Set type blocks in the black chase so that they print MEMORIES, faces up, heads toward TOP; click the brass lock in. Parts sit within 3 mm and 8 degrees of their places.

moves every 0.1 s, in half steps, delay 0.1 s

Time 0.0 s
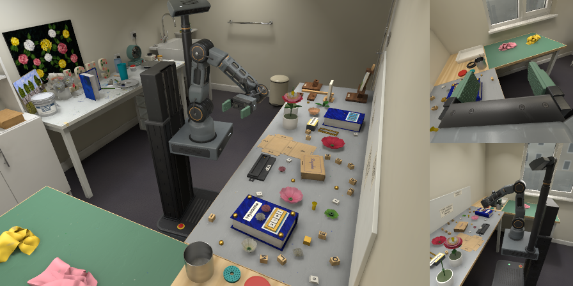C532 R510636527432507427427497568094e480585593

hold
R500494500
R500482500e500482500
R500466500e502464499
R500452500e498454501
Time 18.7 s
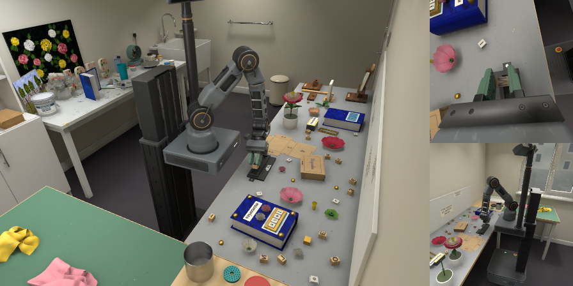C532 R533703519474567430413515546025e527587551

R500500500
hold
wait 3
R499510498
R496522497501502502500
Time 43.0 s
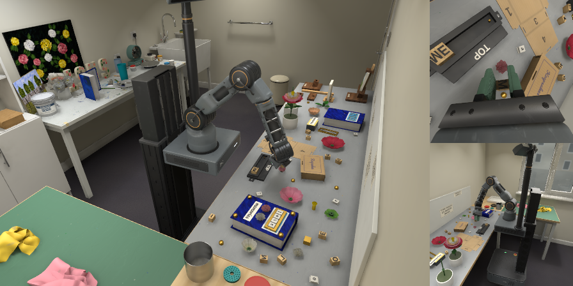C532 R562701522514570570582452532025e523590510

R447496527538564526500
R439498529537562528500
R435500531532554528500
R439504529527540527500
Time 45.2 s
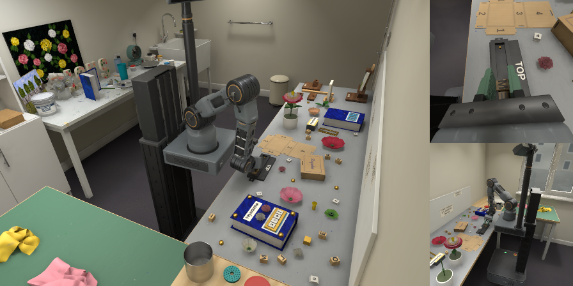C532 R540708534547549573587487453025e520599495

R500504500506500512500
R502506499512500523500
R502508499510500520500
R499508498505500511500
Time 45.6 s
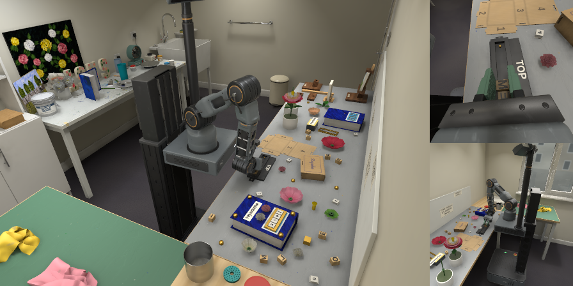C532 R540709534543549575588496452025e520599495

R498506496
R496506497
R496502497
hold
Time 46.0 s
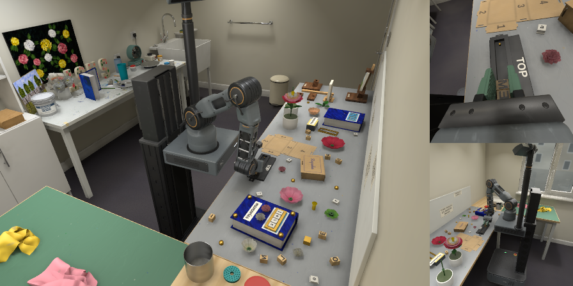C532 R540710533541549577588500452025e521601494

hold
hold
R500500500500500500500
hold
hold
hold
R500500500500500500511
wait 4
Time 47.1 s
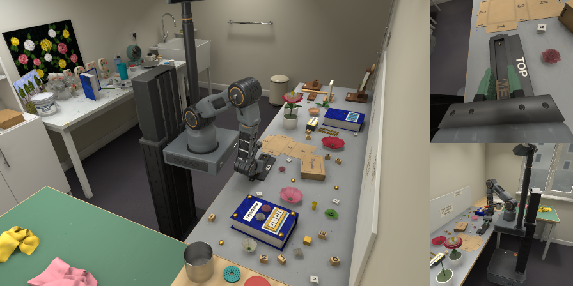C532 R540710533541549577588500452025e521601494

hold
R500496500
R498486501
R501468493496498497500
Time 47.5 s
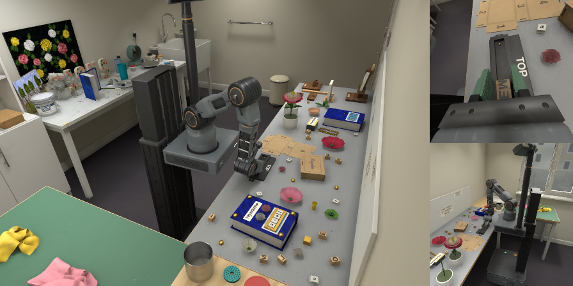C532 R540710533541549577588500452036e521601494

R509444478485496488500
R519436454474490475500
R529458425466480468500
R537486405458468465500
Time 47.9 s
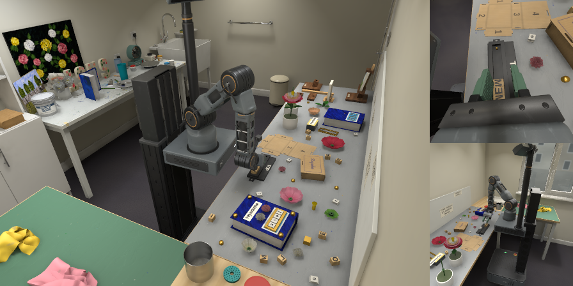C532 R542700528543553573589487456036e513589500

R539498400451456466500
R534502409451448469500
R529504416450442472500
R527506421452438475500
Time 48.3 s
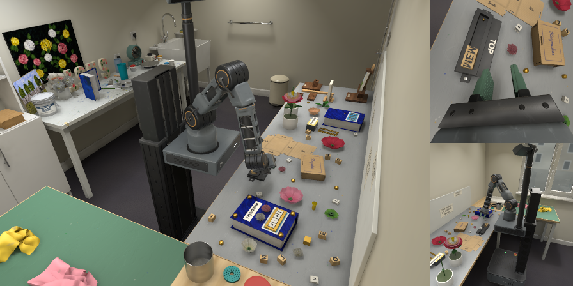C532 R549698508537567565590457494036e510587501

R525506426453438479500
R523504430455436482500
R523504430454434485500
R523504430455432487500
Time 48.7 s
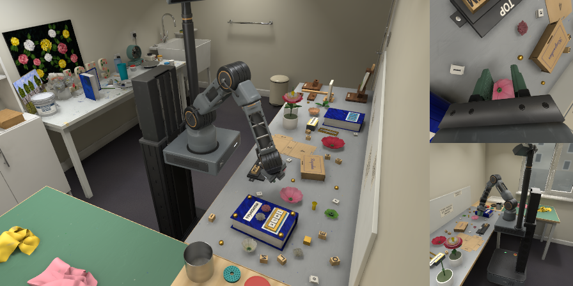C532 R554700491521583552572451550036e512588501

R523504430458432488500
R522502433460432491500
R522502433459432494500
R524502432461430498500
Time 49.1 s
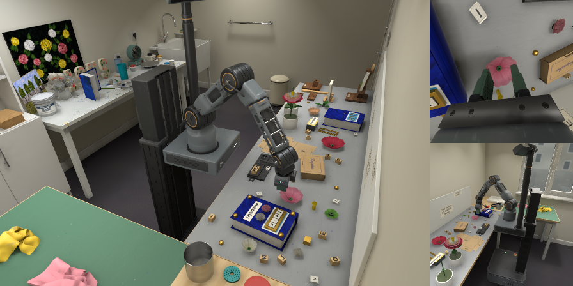C532 R558700476507595530531469590036e515590501

R523502430462428499500
R525502429462428504500
R525500429462428506500
R525500426464428509500
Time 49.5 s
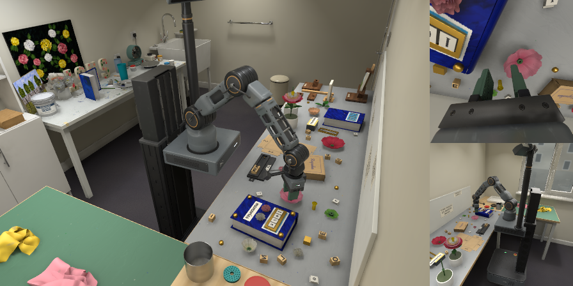C532 R563701461498600503478496598036e519593501

R526498424465428511500
R527498421464428514500
R529498420463430516500
R531500415465430520500
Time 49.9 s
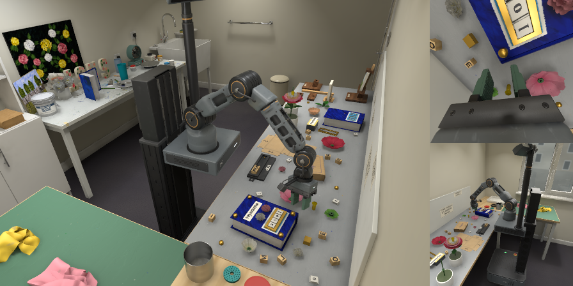C532 R569700444495597476431514571036e522597500

R534498409464432523500
R538498402463434524500
R541498396462438522500
R541504391463448519500
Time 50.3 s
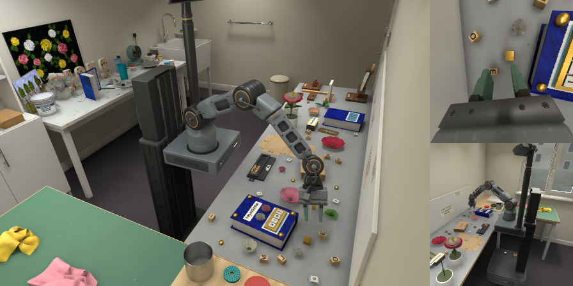C532 R576700424499587450403512523036e526606495

R540516394465460515500
R535532406470472511500
R526544428479484504500
R518546452488492499500
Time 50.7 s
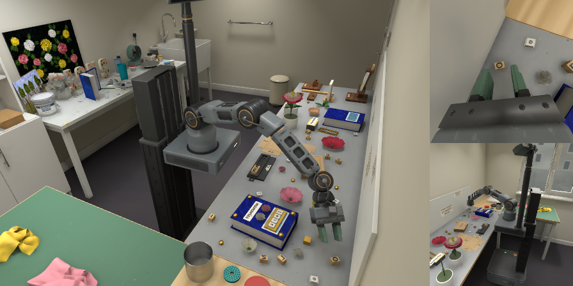C532 R584703402508573432401500489036e529623488

R509534473493498499500
R503522487
R500510496499502498500
hold
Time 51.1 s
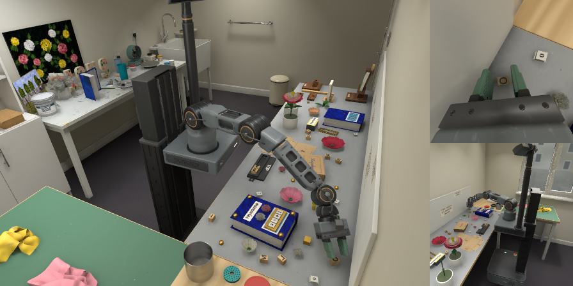C532 R587710395510569428401499486036e530636485

hold
hold
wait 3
R500506500
R500512500499502498500
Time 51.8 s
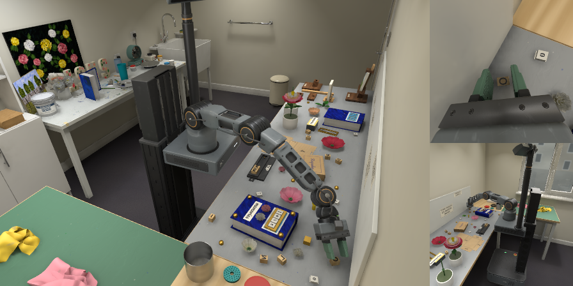C532 R587711395510569428401500486036e530636485

R500518500
R500520500
R500516500
R500510500
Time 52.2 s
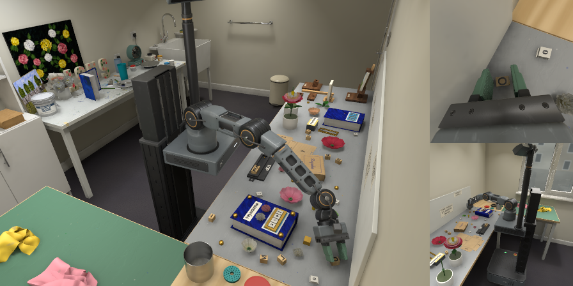C532 R587714395510568427401500487036e530639485

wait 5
R500500500500500500484
hold
hold
hold
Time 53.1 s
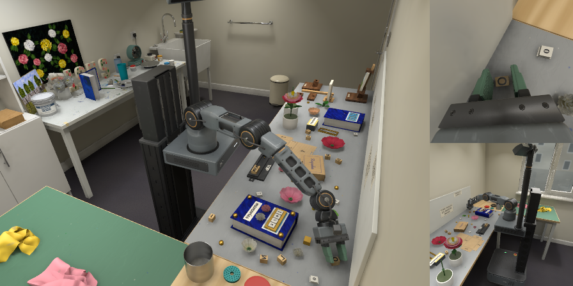C532 R587715395510568427401500487036e530641485

hold
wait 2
R500500500500500500495
R500494500
R500484500
